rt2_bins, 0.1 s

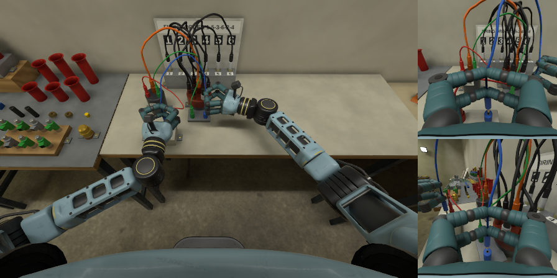R 595 24 125, 35 94 -1, 94 -35 0, 0, tips 19 -5 109, 19 7 110, -19 6 110, -19 -6 110. L 523 148 146, 100 -1 0, -1 -100 0, 0, tips 19 5 109, 19 -7 109, -19 -6 109, -19 5 109. Base. Head 0 57. Camera 124 0 573, 54 0 -84, 0 -100 0

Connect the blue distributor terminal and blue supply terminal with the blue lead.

0 129 129 125 128 128 128 255 128 128 128 128 128 128 128 128 128 128 128 128 129 128 125 128 128 128 255 128 128 128 128 128 128 128 128 128 128 128 128 128 128 128 128 128
